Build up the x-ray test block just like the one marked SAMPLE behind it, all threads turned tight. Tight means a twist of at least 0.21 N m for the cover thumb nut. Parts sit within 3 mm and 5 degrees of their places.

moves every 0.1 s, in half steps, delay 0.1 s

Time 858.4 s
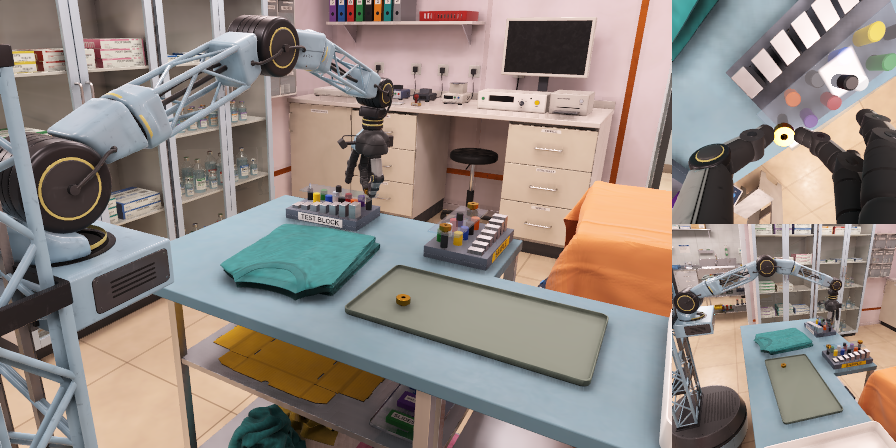C520 R526613627497600504476495597022t500476675i530597676m500522678r470596676e463510533

R498502498498594500500
R498500498500592502500e469494519
R500502498500592502500
R500502498500594500500
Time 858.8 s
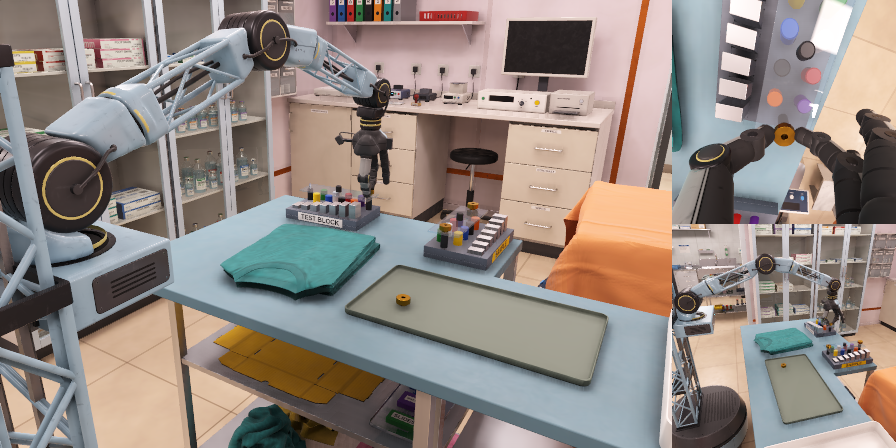C520 R526613627500600505539496592022t500477675i530597676m500523678r470596676e458509536

R498502498498594500500
R498502498498594502500
R500502498500592502500
R500502498500592502500
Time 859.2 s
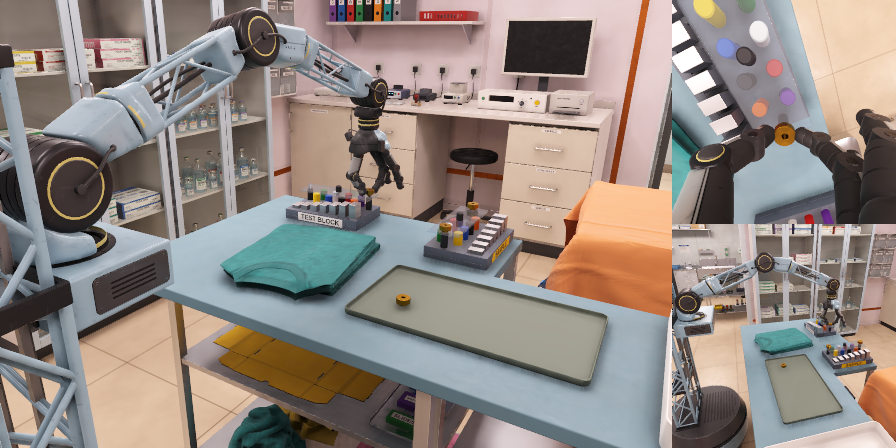C520 R526613627503600503587496549022t500477675i530597676m500523678r470596676e453509540

R500502498500594500500
R500502498498594500500
R500502498498594500500
R500502498500592502500
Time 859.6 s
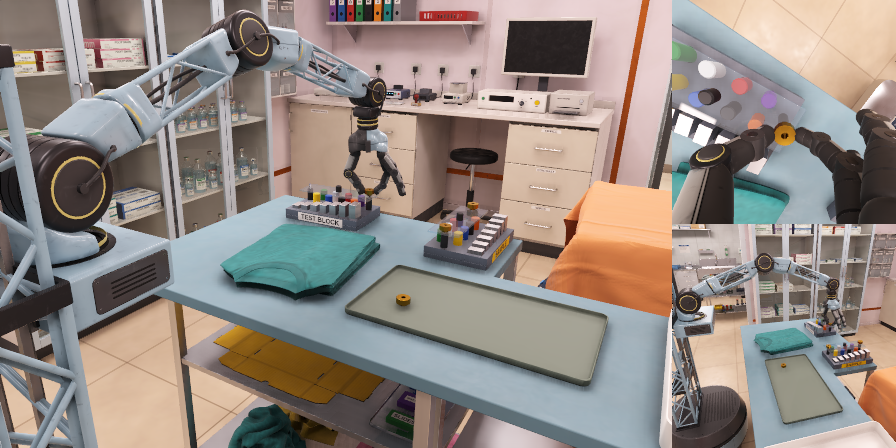C520 R526613627505600501599496487022t500477675i530597676m500523678r470596676e449511543

R500502498500592502500
R500502498500592502500
R502502498498594502500
R502502498498592502500
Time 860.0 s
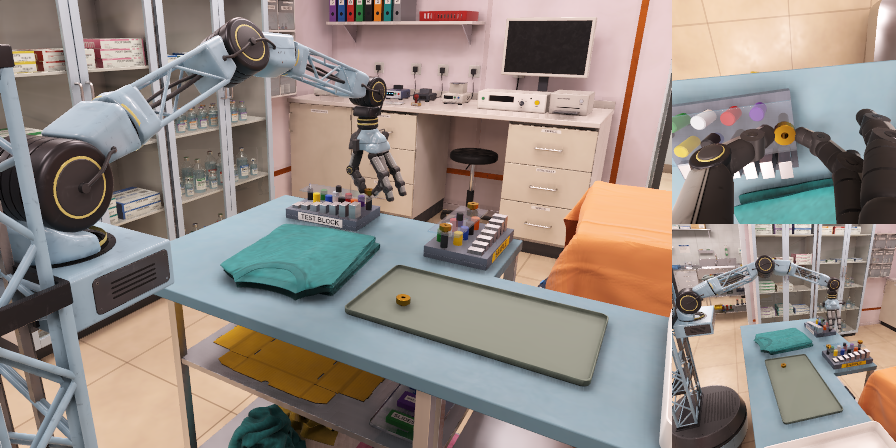C520 R526613627504600498571496430022t500477675i530597676m500522678r470596676e447515546

R502502498500592500500
R500502498500590500500
R500502498500590502500
R502502498498590502500
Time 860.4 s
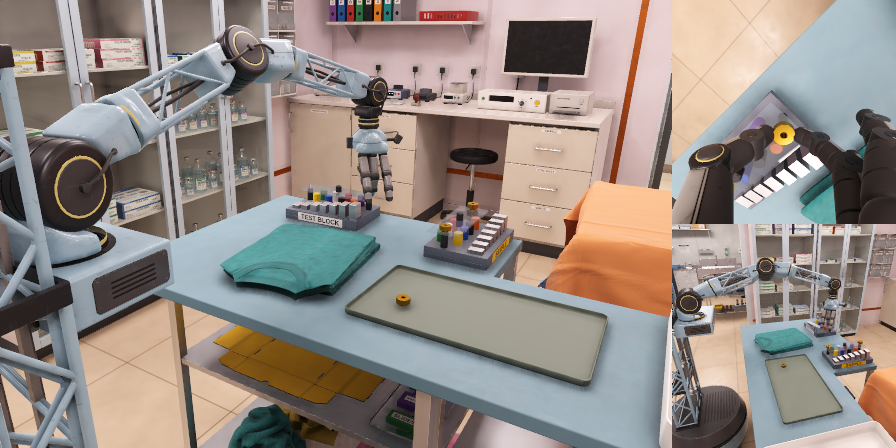C520 R526613627502600497515496401022t500476675i530597676m500521678r470596676e446519547

R502502498498584502500
R502502498500570500500
R502502498500550500500t500508498m500488496
R500502498500526500500t500501500m500499500
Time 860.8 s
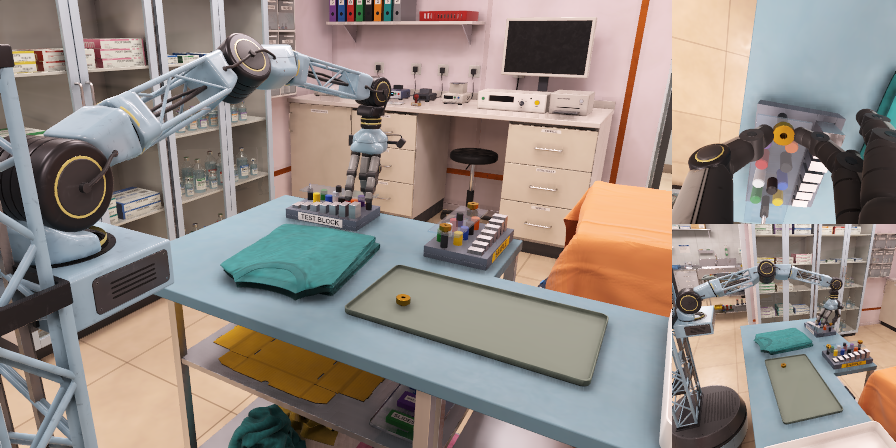C520 R526613627500600496459496409022t500476675i530597676m500521678r470596676e447523548

Rt500499500m500501500
hold
Rt500499500m500501500
hold
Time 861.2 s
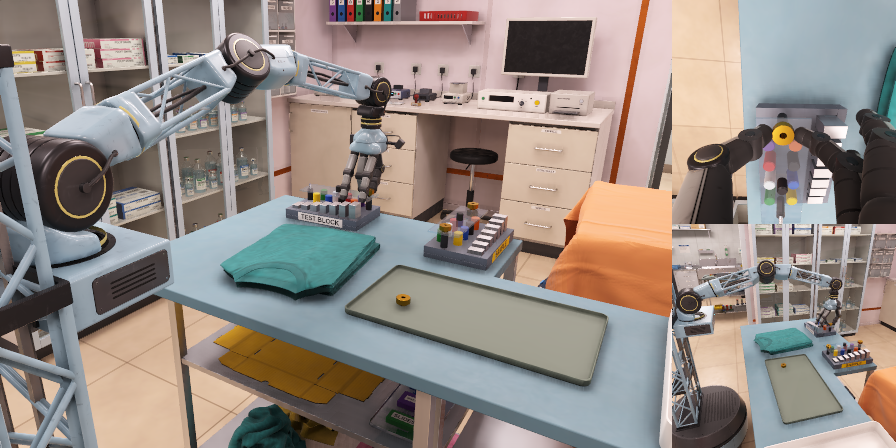C520 R526613627499600496449496414026t500473676i530597676m500523678r470596676e447523548

Rt500496500m500504500
Rt500494500i500513492m500506500r500514492
Rt500494500i500520487r500520488
Rt500498500i500520487r500522486
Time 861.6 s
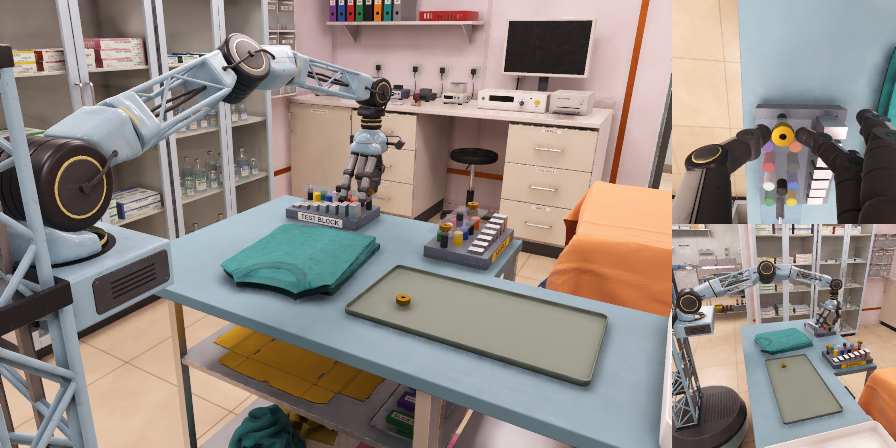C520 R526614627499600496449496414032t500470676i530600674m500526678r470598675e447523548

Ri500514490r500516489
Rt500501500i500509493r500510492
hold
Ri500503497r500503497
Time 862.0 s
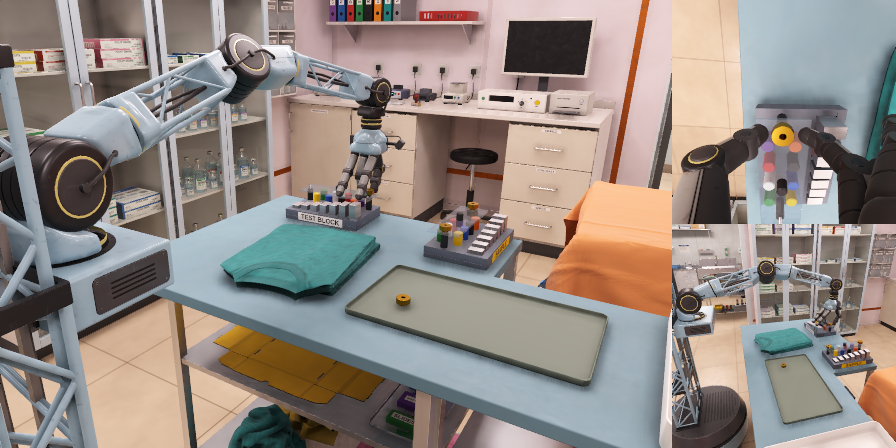C520 R526614627499600496449496414037t500468676i530621660m500529678r470621660e447523548

Ri500502498r500503497
R500500500500498500500r500503497
R500498500500480500500r500504496
R500496500500460500500
R500496498500436500500
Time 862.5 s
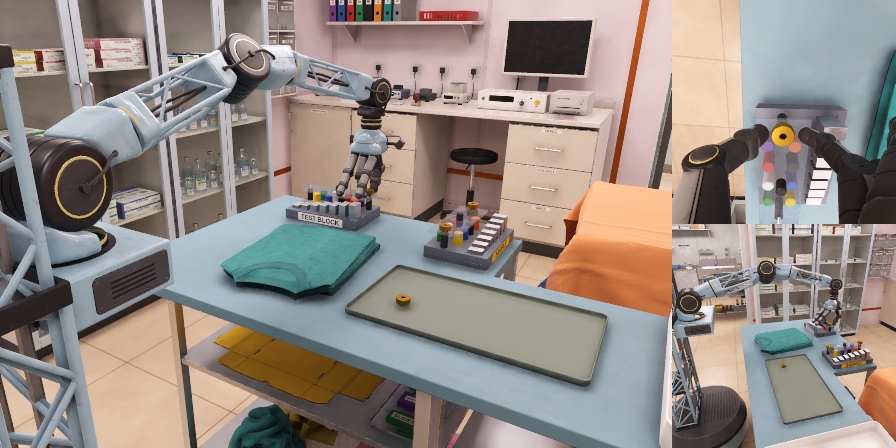C520 R526614627499600496453496412037t500468676i530624657m500529678r470622660e447523548

R500498498500420500500r500503497
R500500500500412498500e492486499
R498500500500412498500
R496500501500412498500
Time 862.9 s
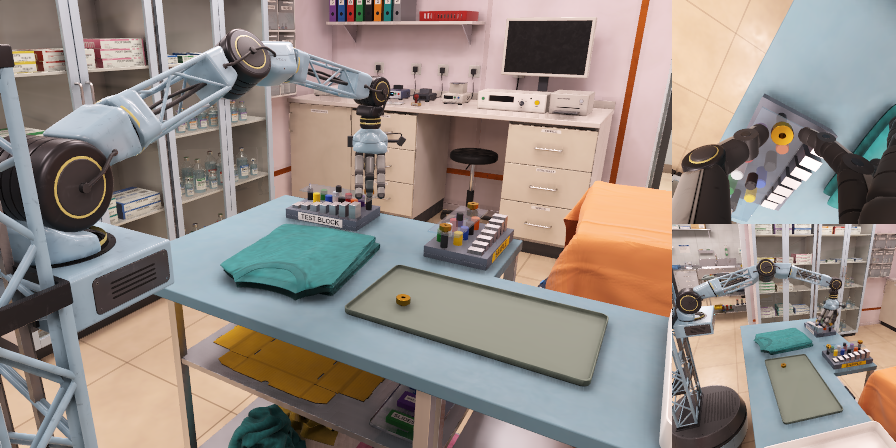C520 R526613627501600496503496400037t500468676i530624657m500529678r470621660e447521548

R500498500500412500500r500503497
R502498500500412500500
R500498500502412498500
R498500498502410498500r500503497
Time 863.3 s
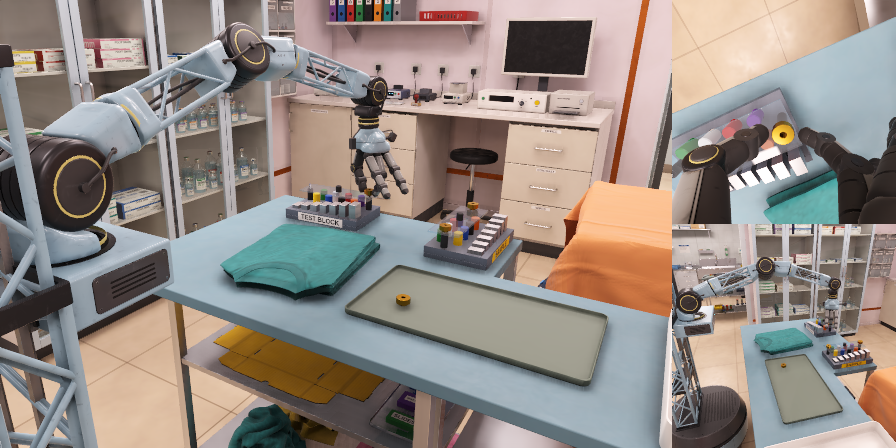C520 R526613627503600497561496421037t500468676i530624657m500529678r470620661e447517546

R498496498500410500500
R500500498500408500500r500503497
R500500500500408500500r500503497
R500496498500408498500r500503497
